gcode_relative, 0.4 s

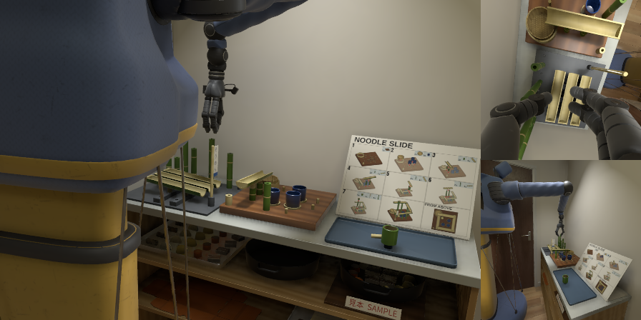R 768 -40 1070, -5 2 -100, -100 5 5, 30, tips 0 -27 177, 15 26 178, -15 25 178. Base. Camera -751 -500 1341, 94 22 -24, 23 -97 3

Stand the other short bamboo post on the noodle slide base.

G91 G1 X55.1 Y74.0 Z20.5 A-0.5 B0.1 C1.9 S29.9
